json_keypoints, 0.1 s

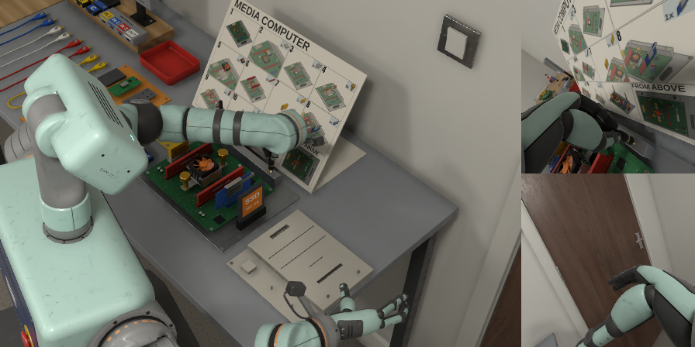R 440 -177 257, 72 60 -34, 67 -74 11, 81, tips 13 -10 103, 18 89 104, 3 90 105. L 538 328 94, 3 6 -100, -19 -98 -7, 2, tips 13 -33 104, 18 -50 105, 3 -46 105. Base. Camera -85 -733 1306, 34 61 -72, 88 -48 1
{"right": {"points": [353.1, -249.5, 298.3, 406.0, -140.3, 251.3, 473.2, -214.3, 262.7], "thumb": [12.6, -10.3, 103.3], "index": [17.8, 89.0, 104.3], "middle": [3.4, 89.6, 105.3]}, "left": {"points": [534.0, 320.0, 213.6, 535.8, 316.9, 93.2, 539.9, 338.2, 94.6], "thumb": [12.6, -33.5, 104.2], "index": [18.2, -49.7, 104.9], "middle": [3.1, -46.0, 104.7]}, "base": [0.0, 0.0, 0.000]}

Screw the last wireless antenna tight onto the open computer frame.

{"right": {"points": [353.2, -249.6, 298.2, 406.1, -140.4, 251.2, 473.3, -214.4, 262.7]}, "left": {"points": [534.2, 319.7, 207.7, 536.1, 317.3, 87.4, 539.9, 336.9, 88.7], "thumb": [12.8, -39.1, 102.3], "index": [17.7, -45.1, 103.3], "middle": [3.6, -43.2, 103.8]}, "base": [-0.1, 0.0, 0.000]}
